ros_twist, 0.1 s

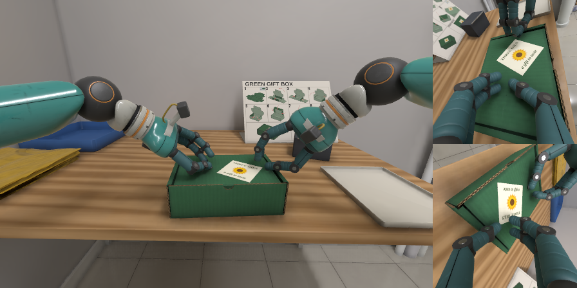R 593 -111 97, 33 64 -70, 33 62 72, 13, tips 0 -15 145, 12 15 147, -12 15 147. L 600 24 93, 36 -72 -60, -91 -13 -39, 11, tips 0 14 145, 12 -14 146, -12 -14 146. Base. Head 0 18. Camera 200 0 261, 95 0 -31, 0 -100 0

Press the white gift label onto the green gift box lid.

right_twist: {linear: {x: 0.007, y: 0.008, z: -0.002}, angular: {x: 0.00, y: 0.00, z: 0.00}}
right_gripper: {position: 0.013}
right_thumb: {thumb_x: 0.000, thumb_y: 0.000, thumb_z: 0.000}
right_index: {index_x: 0.000, index_y: 0.000, index_z: 0.000}
right_middle: {middle_x: 0.000, middle_y: 0.000, middle_z: 0.000}
left_twist: {linear: {x: 0.000, y: 0.000, z: 0.000}, angular: {x: 0.00, y: 0.00, z: 0.00}}
left_gripper: {position: 0.023}
left_thumb: {thumb_x: 0.000, thumb_y: 0.000, thumb_z: 0.000}
left_index: {index_x: 0.000, index_y: 0.000, index_z: 0.000}
left_middle: {middle_x: 0.000, middle_y: 0.000, middle_z: 0.000}
cmd_vel: {linear: {x: 0.000, y: 0.000}, angular: {z: 0.00}}
head: {pan: 0.00, tilt: 0.00}
